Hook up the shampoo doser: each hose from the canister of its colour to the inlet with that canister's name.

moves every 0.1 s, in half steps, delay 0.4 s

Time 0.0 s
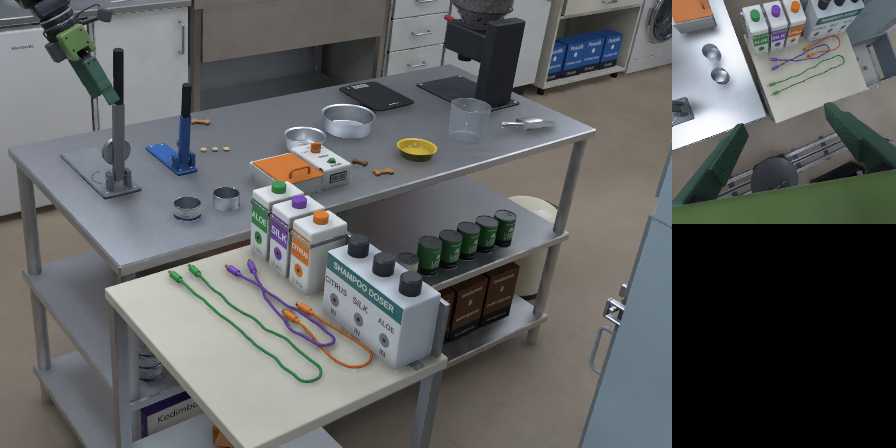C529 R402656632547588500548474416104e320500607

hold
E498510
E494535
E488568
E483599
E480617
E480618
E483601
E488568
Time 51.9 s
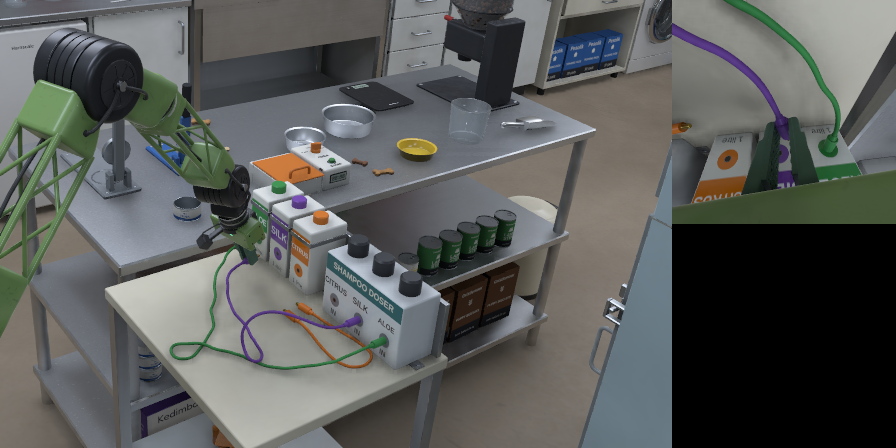C529 R475753645526592529426500568013e415615554

R520504514
R508502506
hold
hold
hold
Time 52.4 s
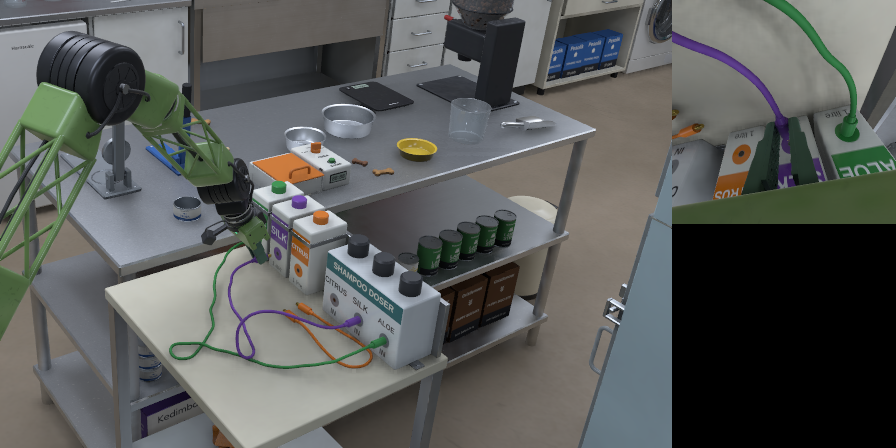C529 R481752646534591525440500580013e416618557

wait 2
R505500503
R510500507
R513502509
R512500511
R514500512
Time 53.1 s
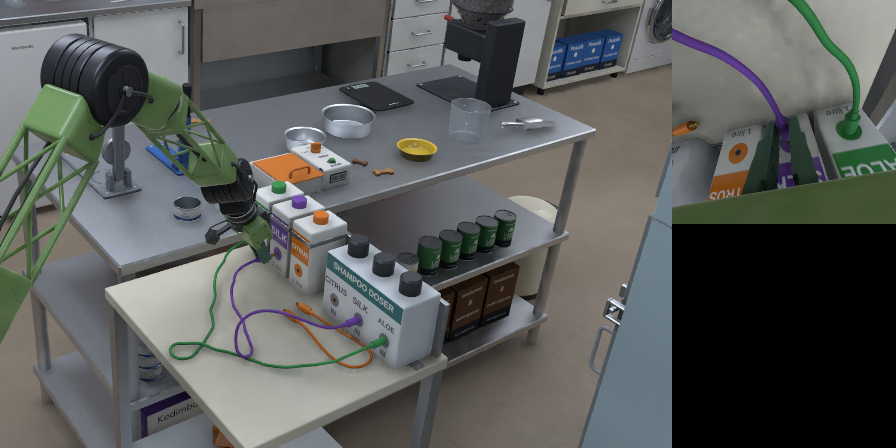C529 R483753647534591525440500580013e416618558

R518500513501500498500
R523500516502500497500
R525500520505500496500
R520500517
R518500515505500493500
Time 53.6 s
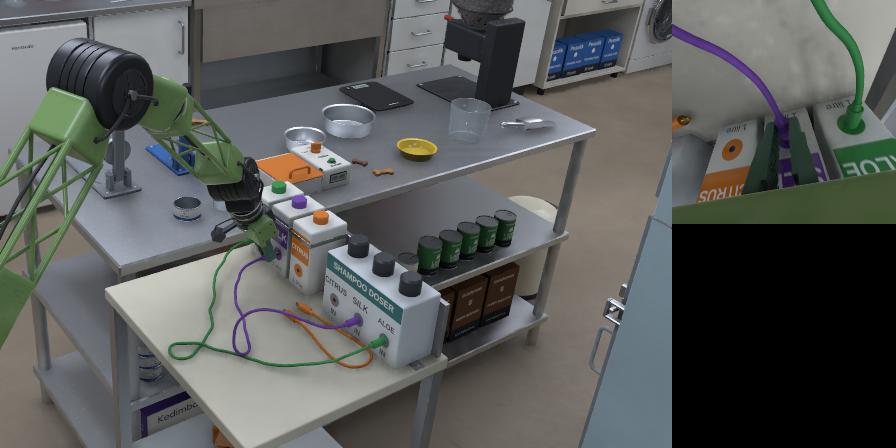C529 R486753650533591525440500580013e418620559

R518500515505500493500
hold
R517500514
R509500509504500498500
R502500501
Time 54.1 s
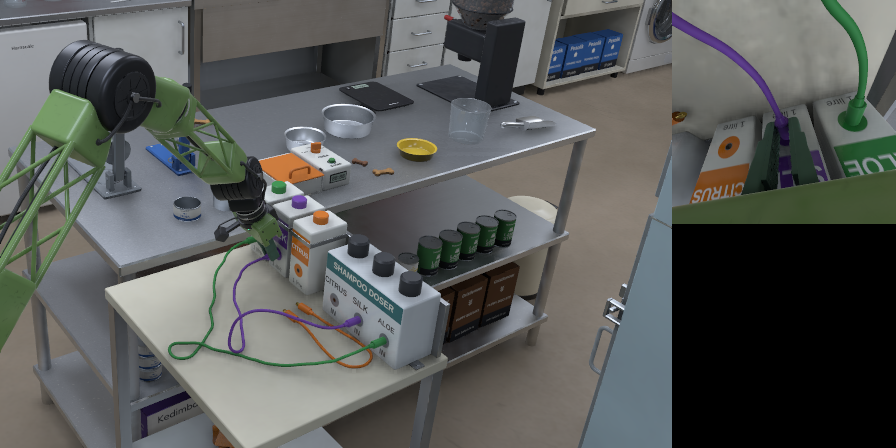C529 R487753651534591525440501580013e419621560

R497500498501500498500
R496500495
R495500494
hold
hold
R496500495499500502520
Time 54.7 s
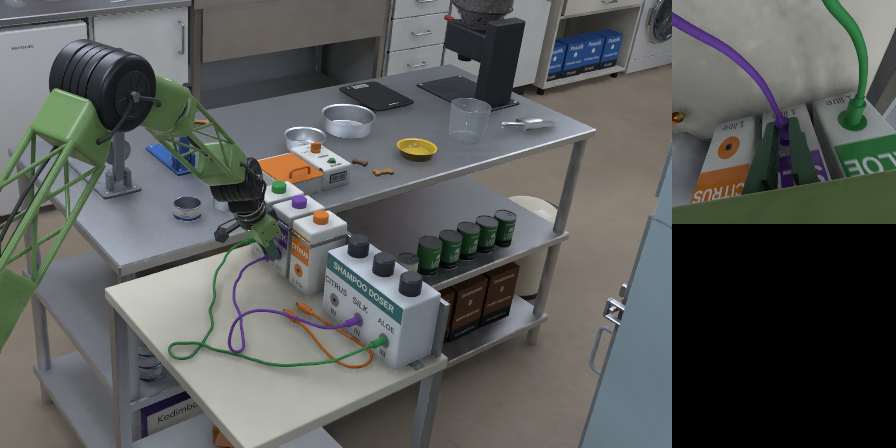C529 R487753651534590526440500580013e419621559

R498500496
hold
R500500500
R499494502
R497486498
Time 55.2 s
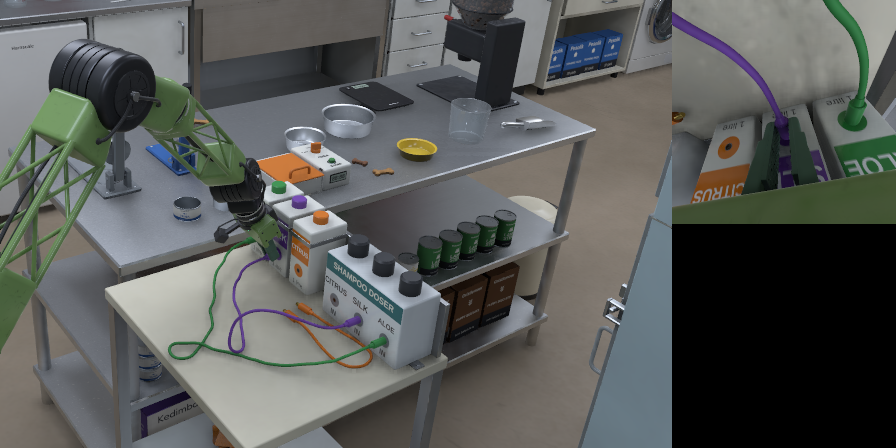C529 R487753651534590527439500580015e419621559

R491470491
R490454483
R496450470499486502503
R506460460499472502500
R512476462499468502500
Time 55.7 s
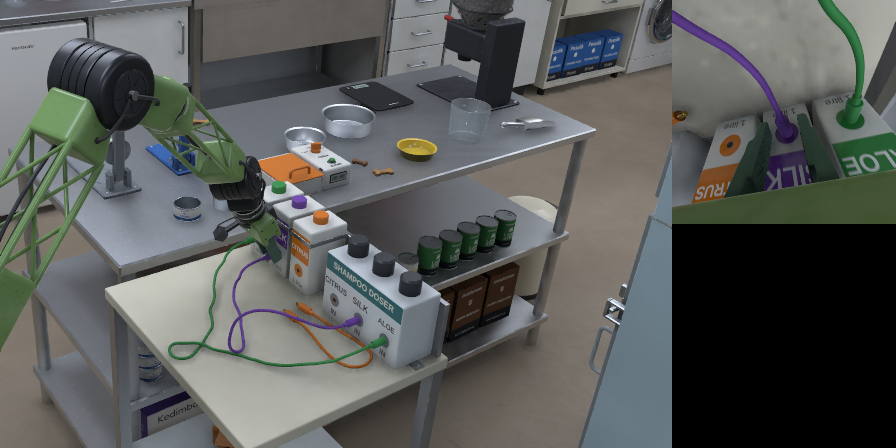C529 R486751650534590526439500580034e418620558

R511490471499468502500
R512498476499466502500
R510496475498466499500
R510498475498466499500
R510500475499466502500
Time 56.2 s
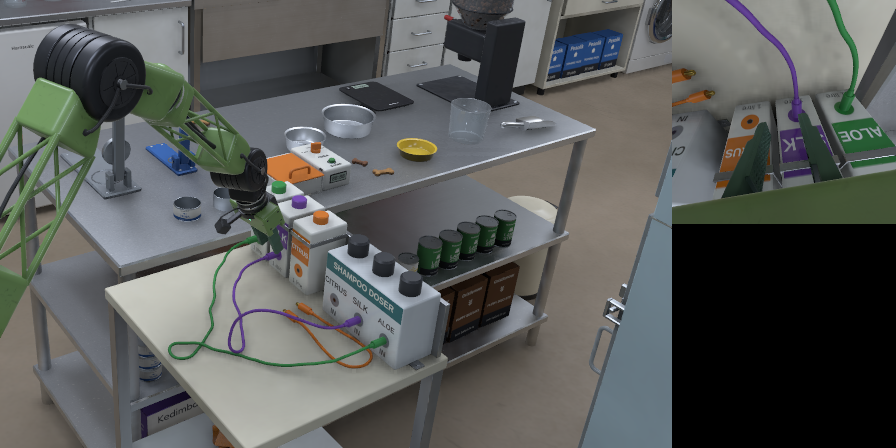C529 R486741642529591531427500569037e417612548

R512500472499464502500
R511498471497460500500
R512500469497458500503
R515504464497454500500
R514506459497450500500
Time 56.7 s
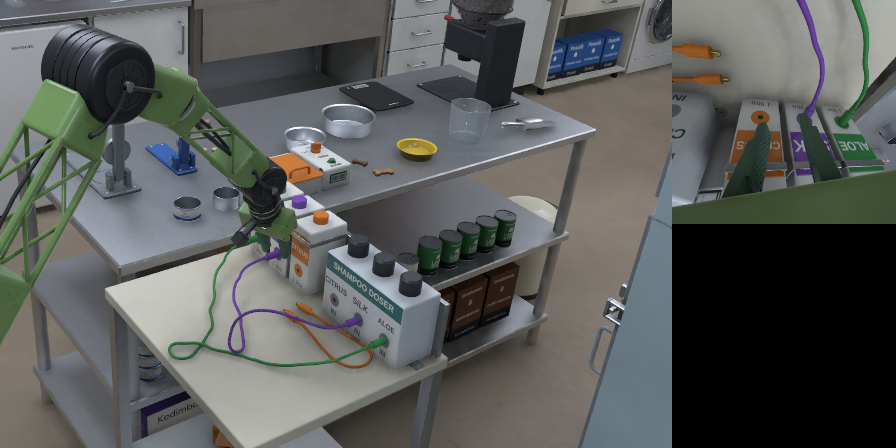C529 R489740635517591537410500543037e422610541

R516508457497446500500
R517510455497444500500
R518512454497444500500
R518514454498444499500
R517516451498444499500
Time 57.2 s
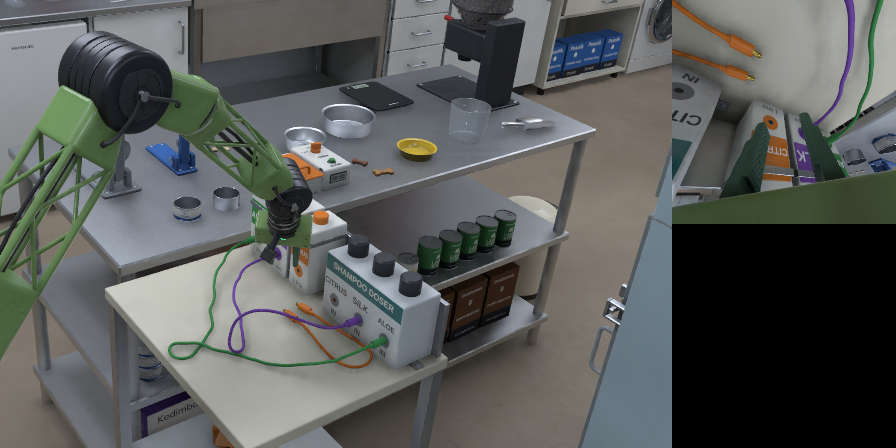C529 R493741626501592539400500502040e430610536

R520518451498446499500
R521518453498458499500
R518516457498474499500
R515510469500488500500
R508504486499496502500
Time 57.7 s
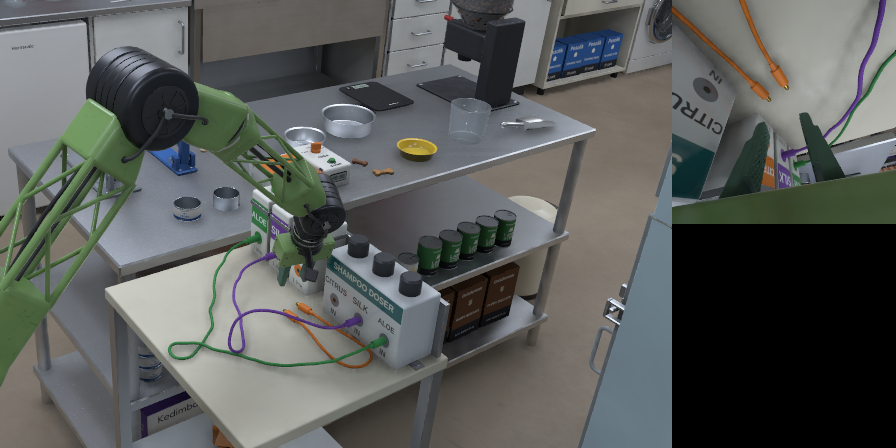C529 R497744613482593532413500451040e440614532

R502502497
hold
hold
hold
R495524507500500500493
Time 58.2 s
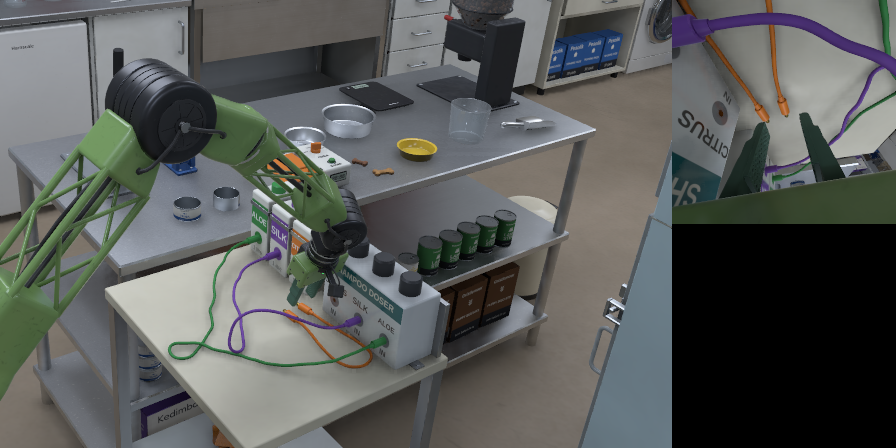C529 R502747604475593527426500433040e446617530

R488548514501502498486
R485564518
R484560516498502499500
R490548515
R491530509
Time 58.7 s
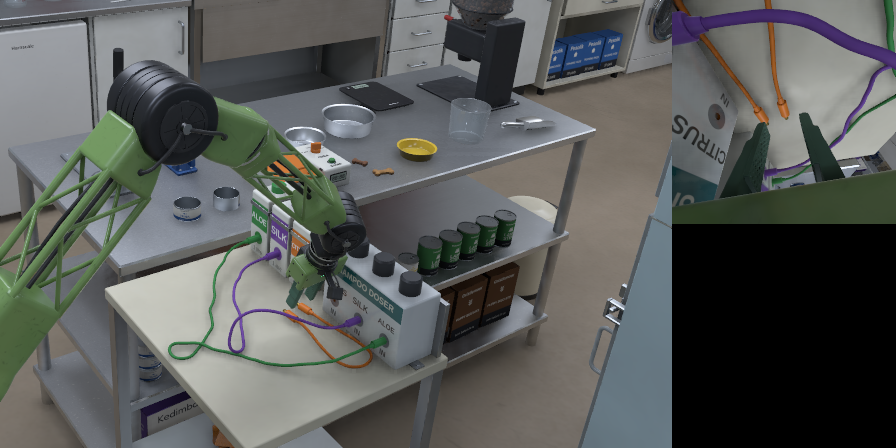C529 R501751605476593527426500433036e447618531

R496512502
hold
hold
R500498500500500500495
R500500500
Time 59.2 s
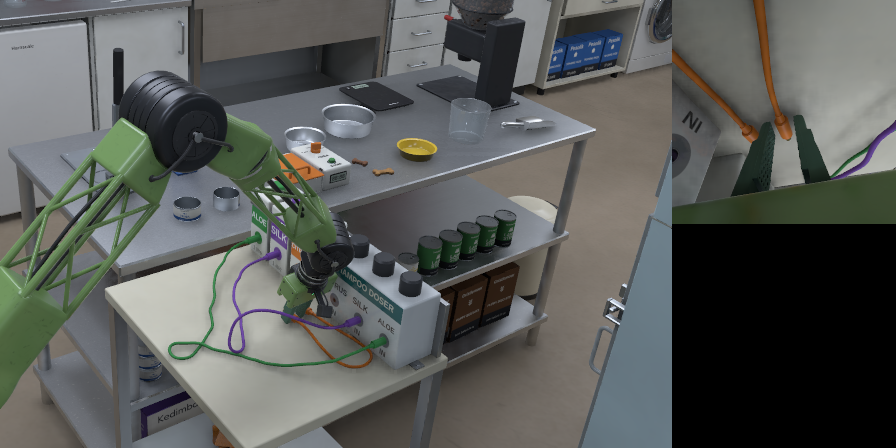C529 R498763608477594527425500434026e449624537

R500502500
hold
R500500500500500500479
hold
hold
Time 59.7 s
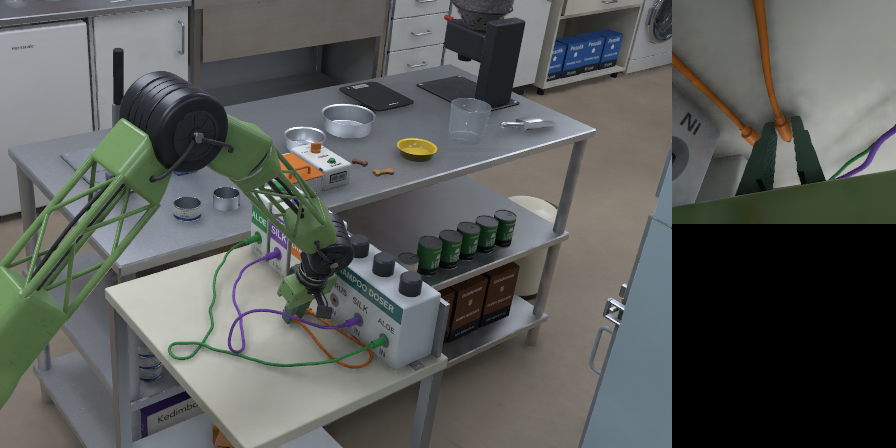C529 R498763608477594527425500434021e449624537

R500502500
hold
hold
hold
hold
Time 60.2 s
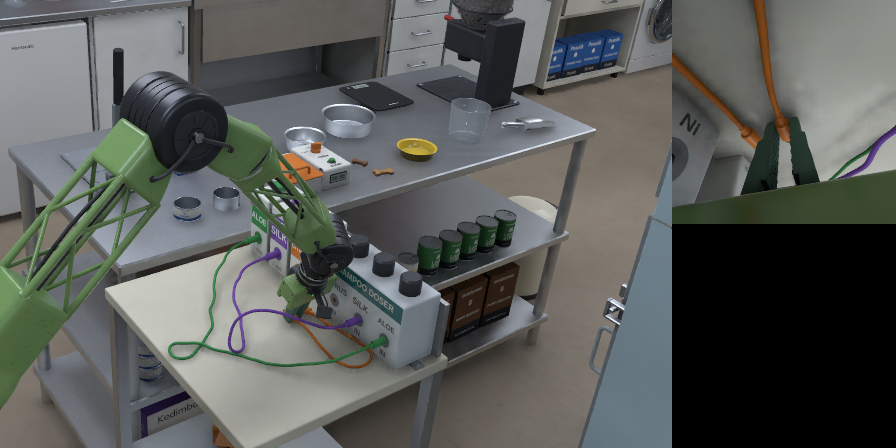C529 R498764608477594527425500434014e449624537

R492480501500504500500
R482460502500508500500
R478456504500520500500
R481468506500536500500
R481478506500546500500
R478480504500550500500
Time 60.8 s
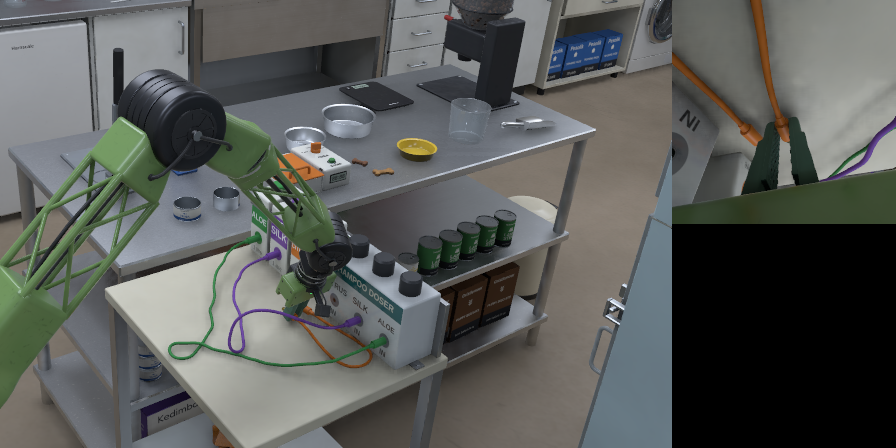C529 R497761609477593527424500435013e449623537

R478486507500552500500
R477488505500552500500
R479490509501552498500
R481492513500552500500
R486496520500550500500
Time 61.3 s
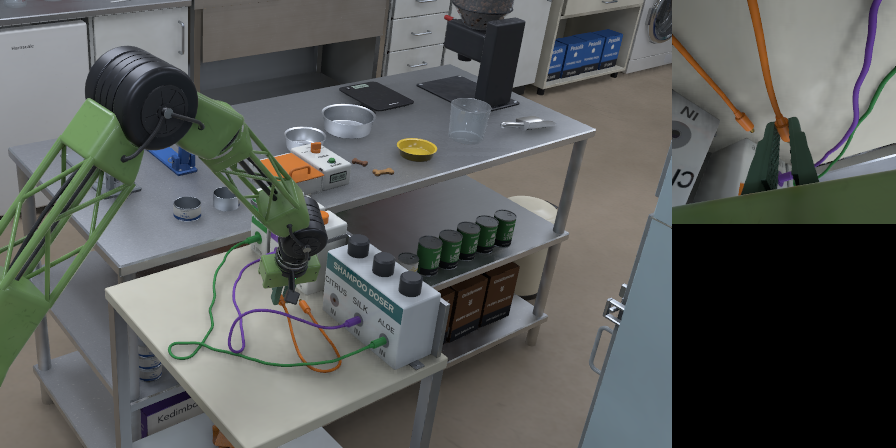C529 R491754610489593534405500469013e439614533

R493498524500548500500
R498498523500544500500
R502500521500540500500
R505502521500538500500
R505502521500536500500
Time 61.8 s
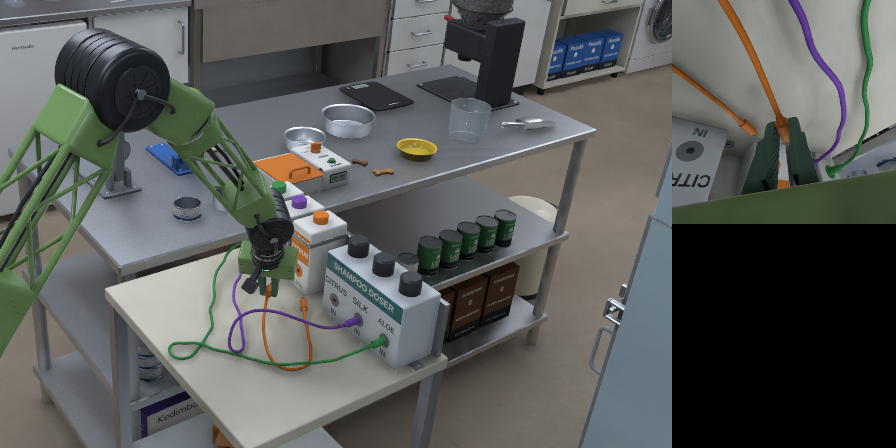C529 R486752614506593535401500517013e429608533

R505500518500534500500
R506500516500534500500
R507502517500534500500
R506502519500534500500
R508504520500534500500
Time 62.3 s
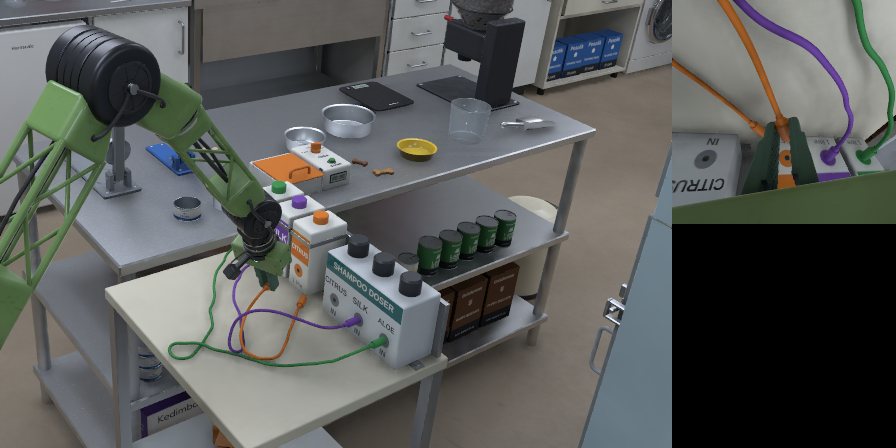C529 R487752619518593531414500551013e424609538

R513504526500530500500
R520506534500522500500
R525504530500512500500
R525504523
R517504514
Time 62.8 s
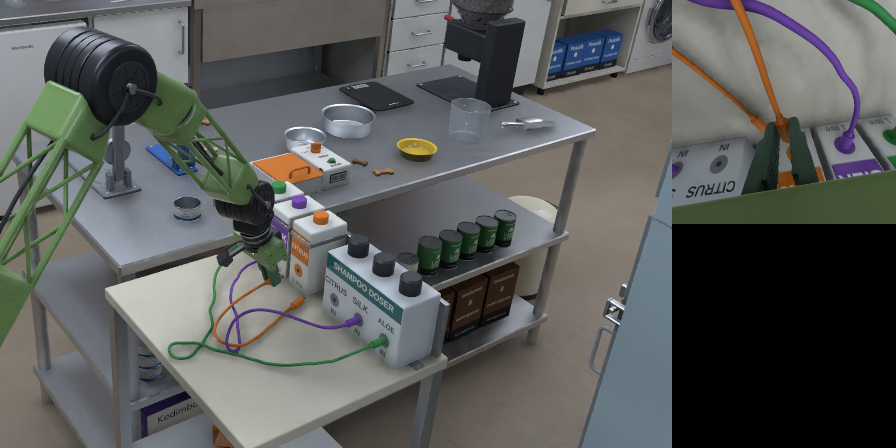C529 R489752625527593524434500575013e422611544

hold
hold
hold
hold
R505498503
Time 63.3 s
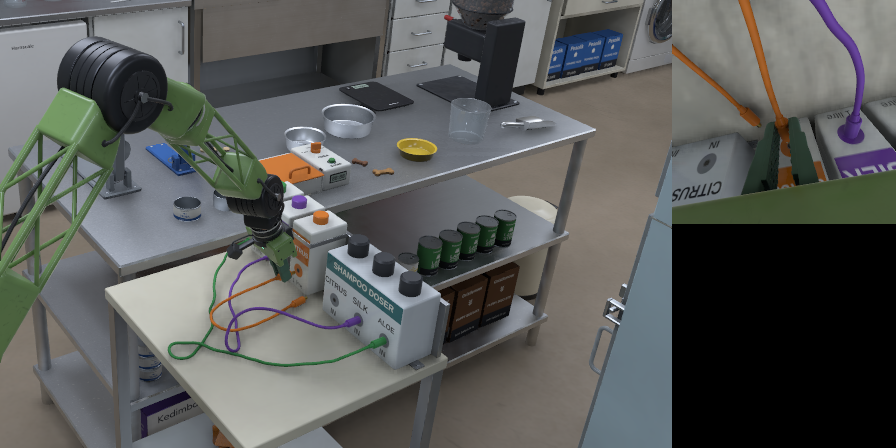C529 R494754631528594521440500580013e425616549

R510498507
R513498509
R513500509
R515500513501500498500
R518500515
R522500518502500497500
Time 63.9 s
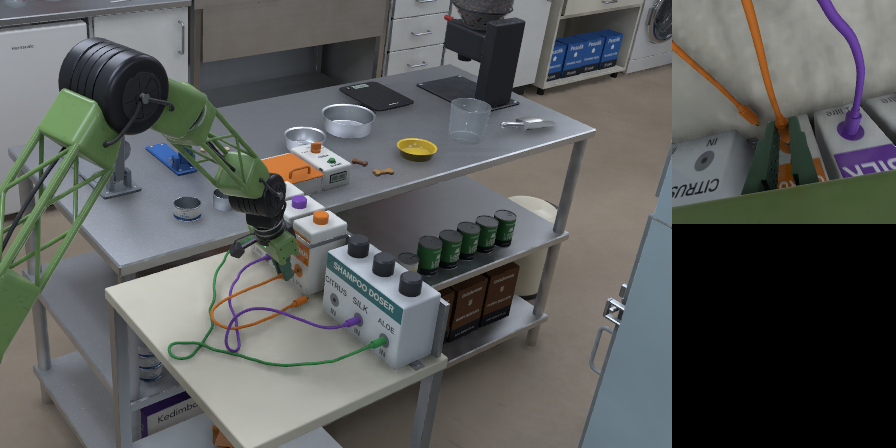C529 R496753632528594521440500580013e425617549

R525500520503500495500
R520500517
R520498517
hold
R518498515506500495500
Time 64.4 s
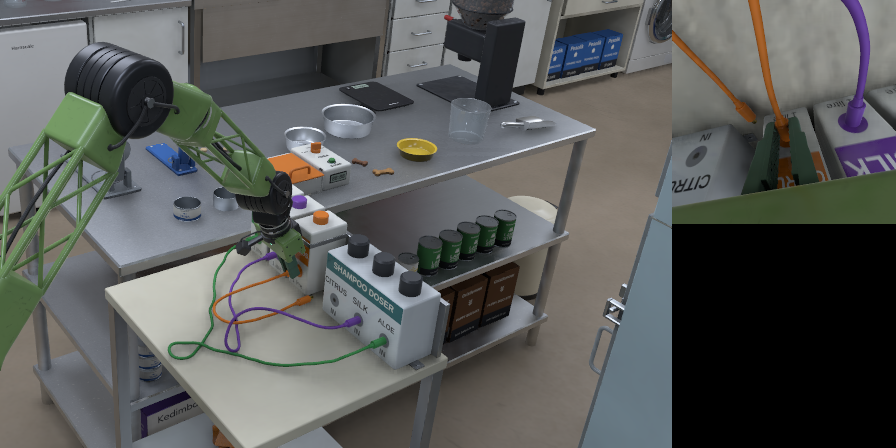C529 R499753634528594521440500580014e427619551

hold
hold
R509498509503500495500
R502498501502500497500
R497498498
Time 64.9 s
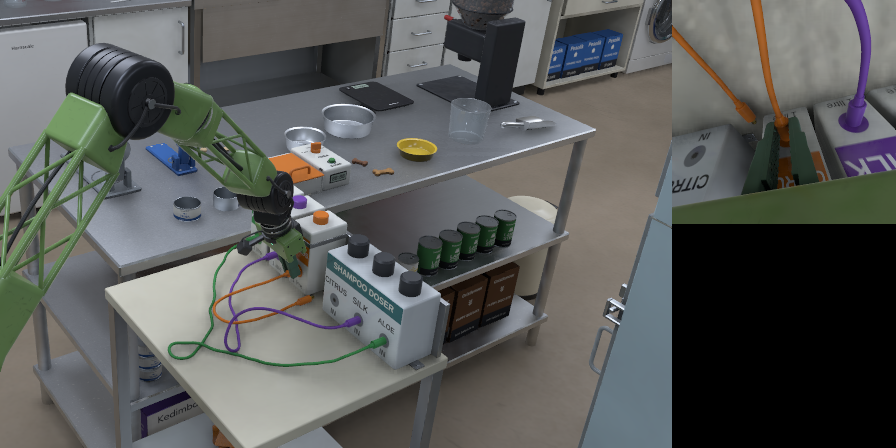C529 R499753634528594521440500580013e428619551

R495498497500500500500
R493498495
hold
hold
R496498495499500502520
R497498498
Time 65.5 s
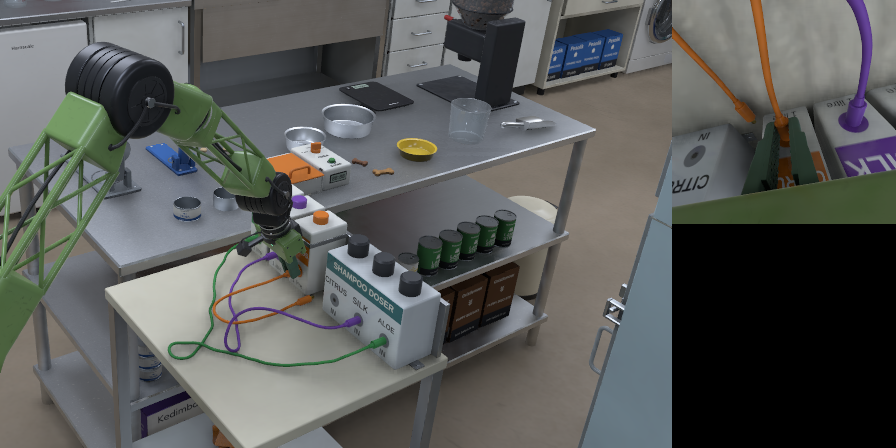C529 R499753634529593522440500580013e427619551

hold
R500498500
R500494500
R498488499
R493476495
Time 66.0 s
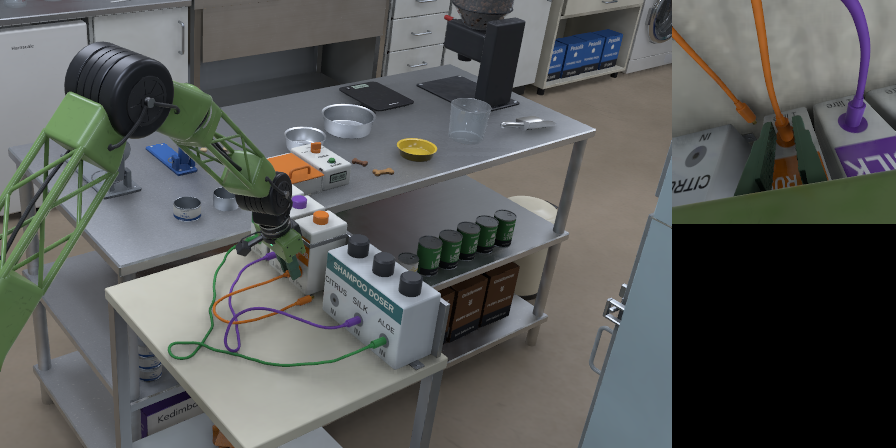C529 R498753634528593522440500580028e427619551

R491466489500500500504
R493464475501498498500
R499472463502494497506
R509492450502488497500
R519510445503484495500
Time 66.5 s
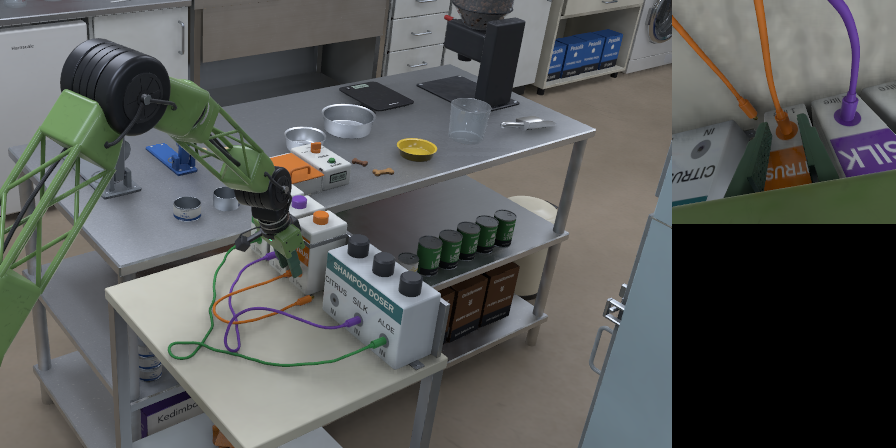C529 R498749634528593522440500580034e426617549

R521516453502488497500
R513512468501494498500
R506508485
hold
R500500500500500500500
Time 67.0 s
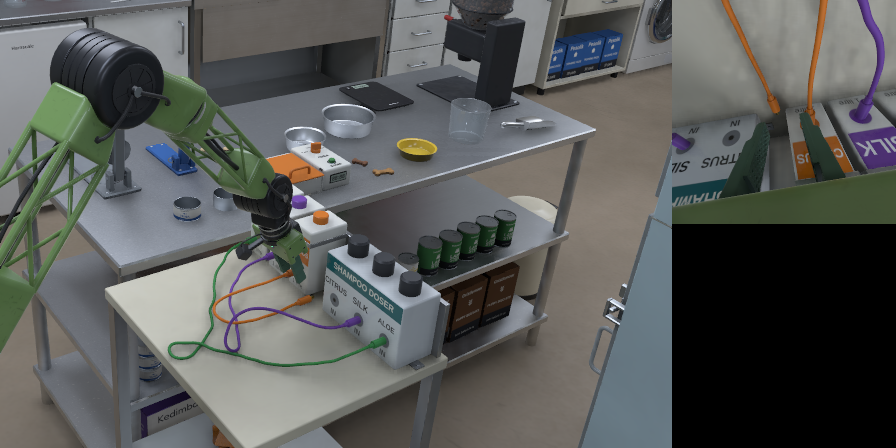C529 R500746622529592527433500574040e425611540

R500500500
hold
hold
R507524507500502500493
R514548515500502500486
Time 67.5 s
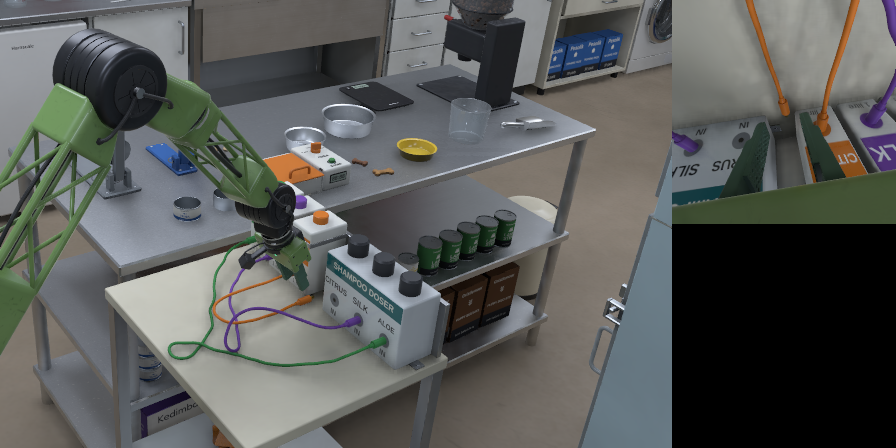C529 R501747619529592527431500573040e427610538

R521564519500502500500
R519558518500504500500
R514546515
R509532509
R505512503
hold
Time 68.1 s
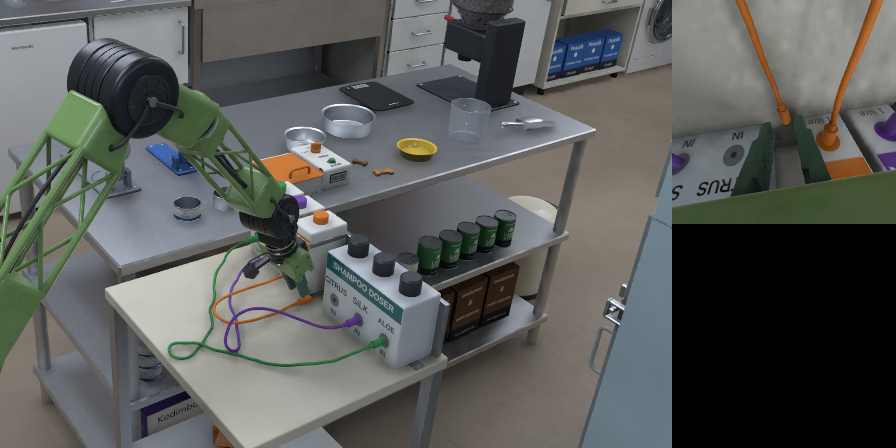C529 R503756621530592527432500574026e431616543

hold
R500498500500500500495
R500500500
R500502500
hold
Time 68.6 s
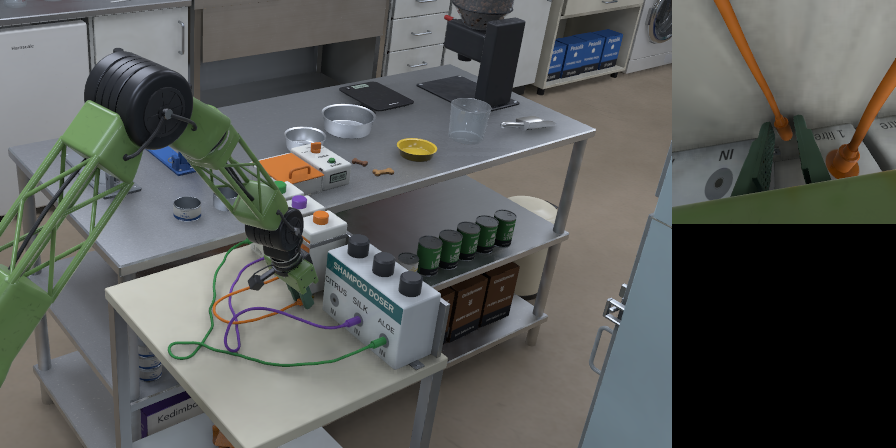C529 R506763624530592526433500574026e435621547

R500500500500500500479
R500500500
hold
hold
hold
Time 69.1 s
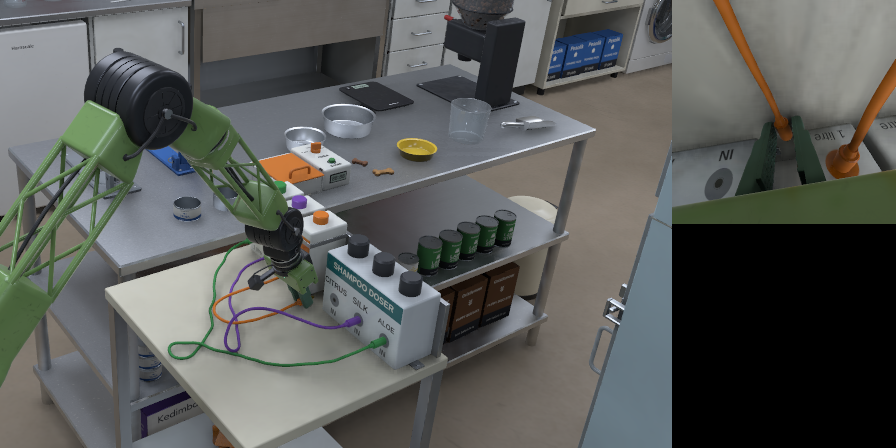C529 R506763624530592526433500574021e435621547

hold
hold
hold
R492480484
R484460464500502500500
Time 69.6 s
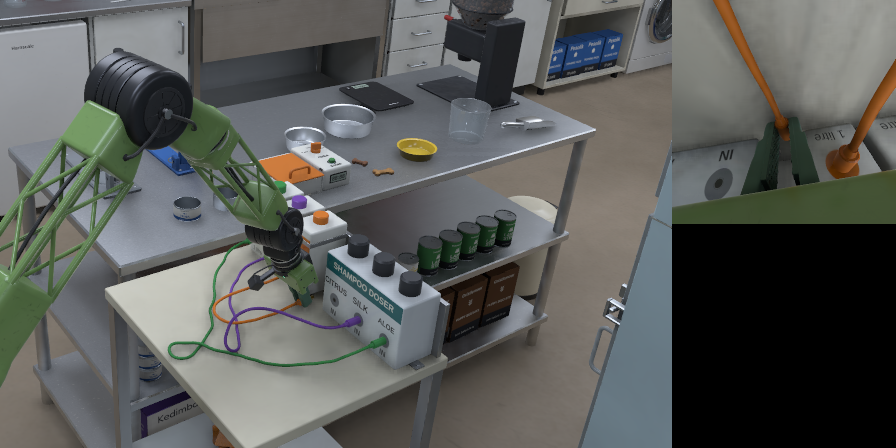C529 R506763624530592526433500574014e435621547

R491448433500508500500
R509456414500512500500
R529470420500510500500
R540486447499508502500
R543502481
R534504504
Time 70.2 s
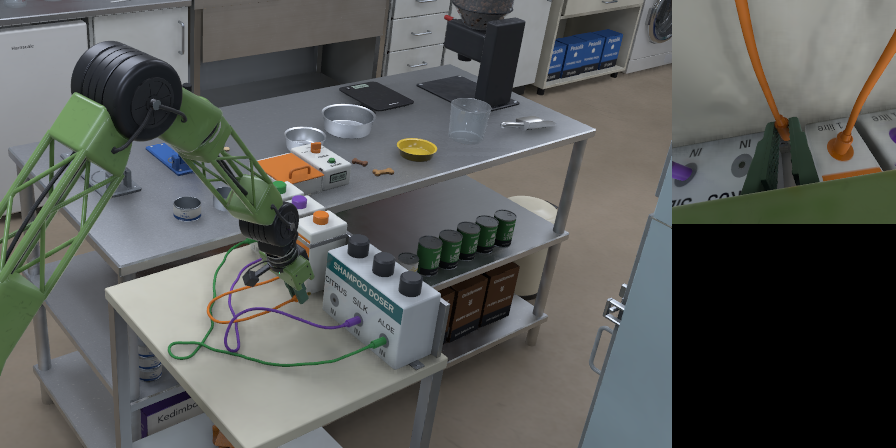C529 R504757616531592526435500576014e431614541

R519504511
hold
R500498500501500498500
hold
hold
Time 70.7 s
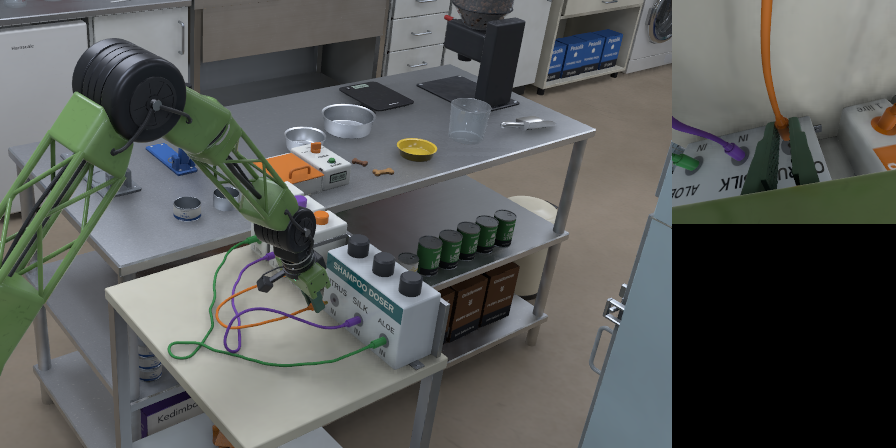C529 R513753605531592524440500580014e435612534

hold
R507498505501500498500
R511498508503500495500
R513500509
R513500509
R516500512
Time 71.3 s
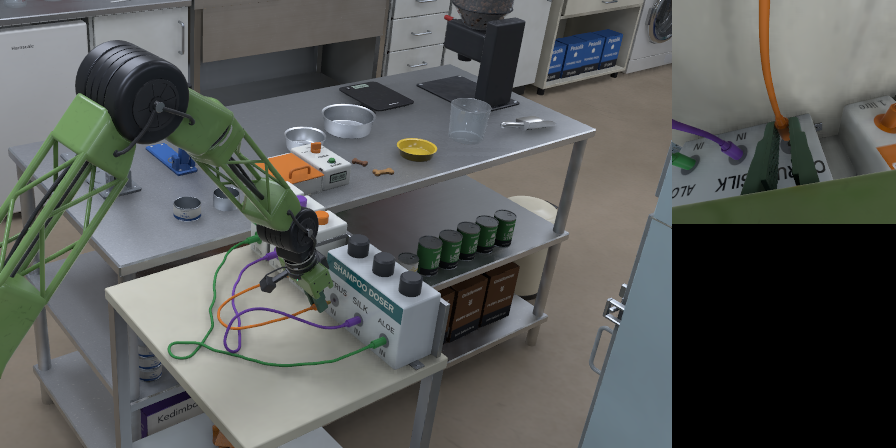C529 R514753605532592524440500580014e435612534

R520498514501500498500
R523500519502500497500
R525498520505500493500
R525498520
hold
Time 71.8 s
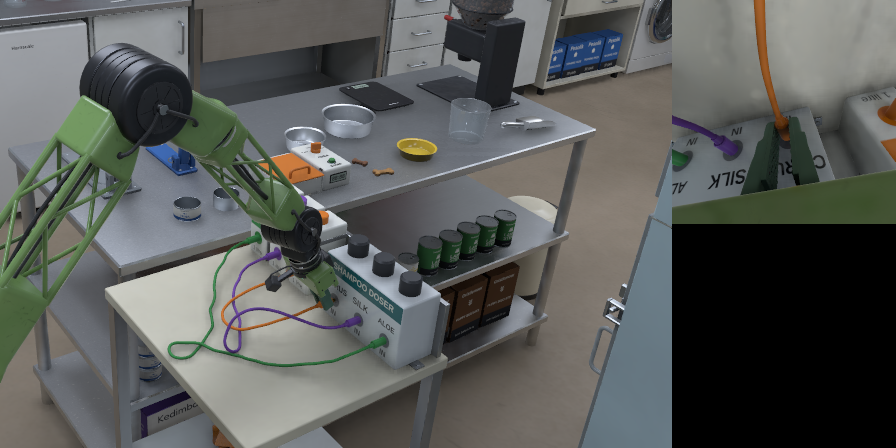C529 R517753607533591525440500580014e437614535

hold
R510498507504500498500
R502498501
R497498498501500498500
R495498497
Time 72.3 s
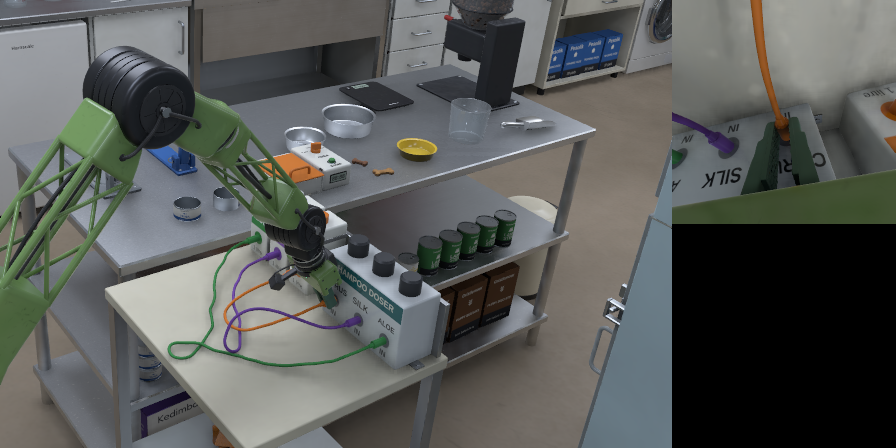C529 R518753609534591525440500580014e438615536

R495498494
hold
hold
R495498497499500502520
R497498498
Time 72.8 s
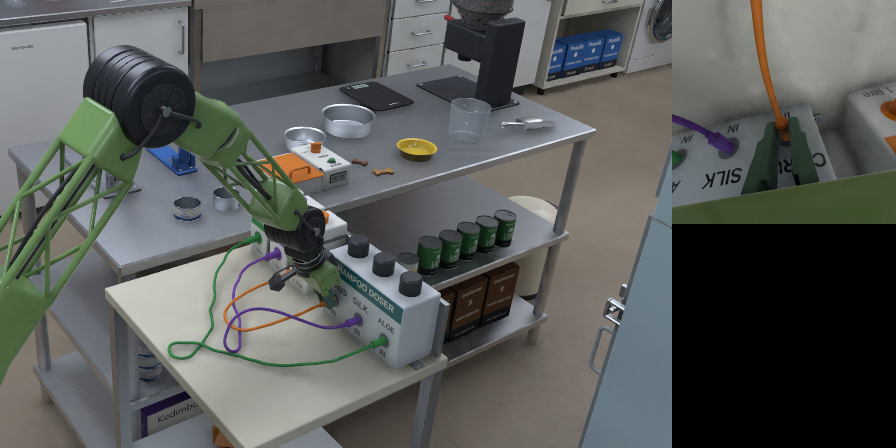C529 R519753609534590526440500580014e437615535

hold
R500498500
R500494500
R497486498500500500503
R490472493
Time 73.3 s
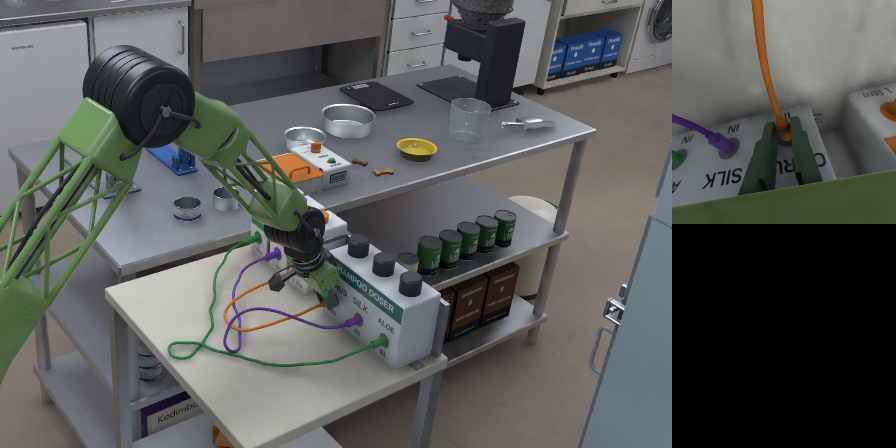C529 R518753608534590526440500580022e437614535

R482454487500500500508
R468428475
R455412466500500500506
R447412460
R447422460
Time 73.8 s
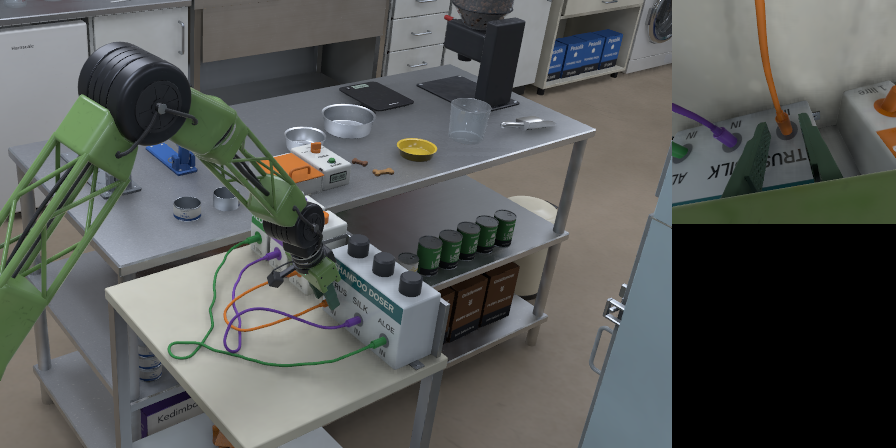C529 R517750608534590526440500580037e435612534

R459440468
R473460479
R487484491
hold
R502500501
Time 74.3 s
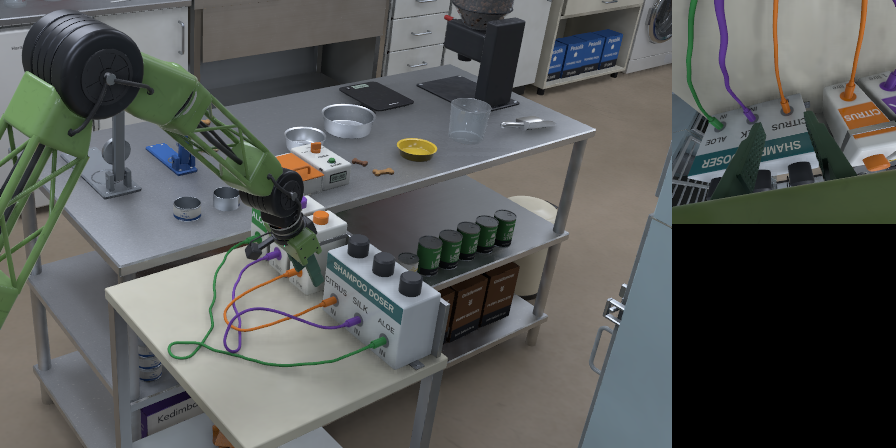C529 R505728599534590526440500580050e420598520

hold
hold
hold
hold
hold
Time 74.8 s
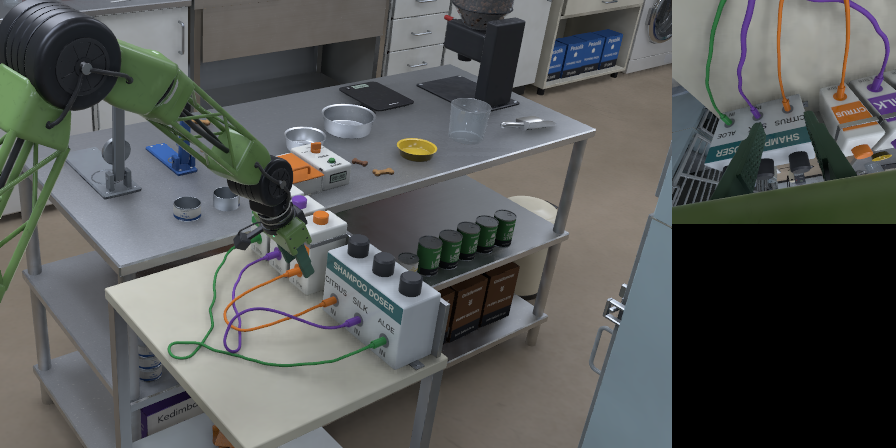C529 R502723596534590526440500580050e416594516

hold
hold
hold
hold
hold
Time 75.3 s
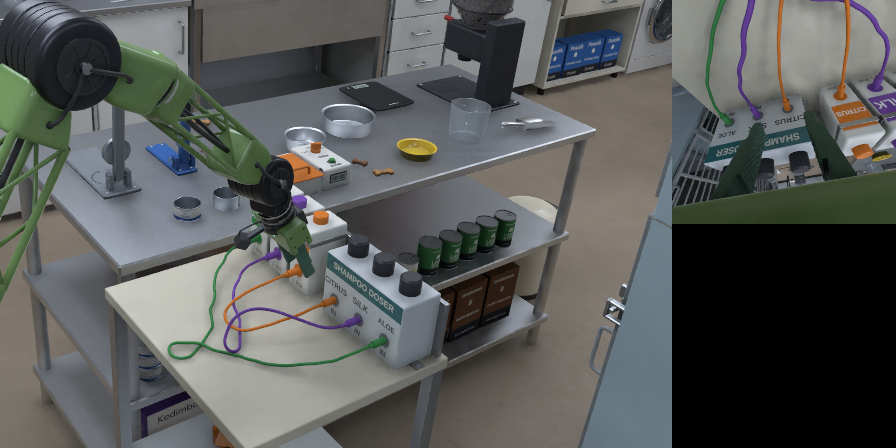C529 R502723596534590526440500580050e416594516

hold
hold
hold
hold
hold
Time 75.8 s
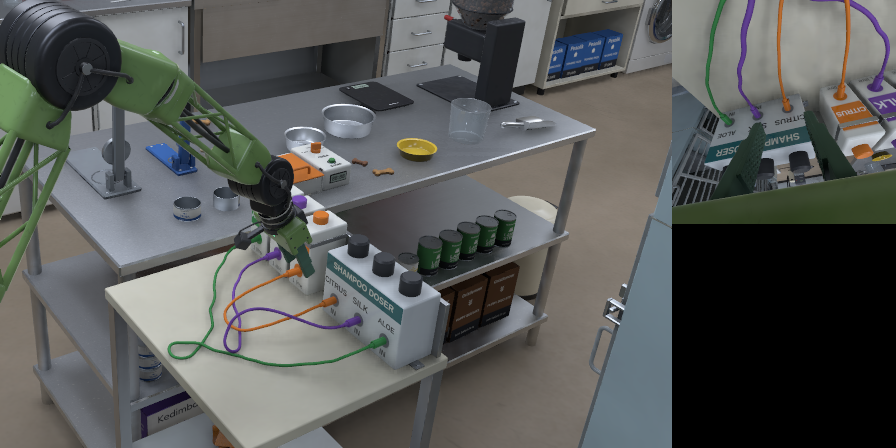C529 R502723596534590526440500580050e416594516

done
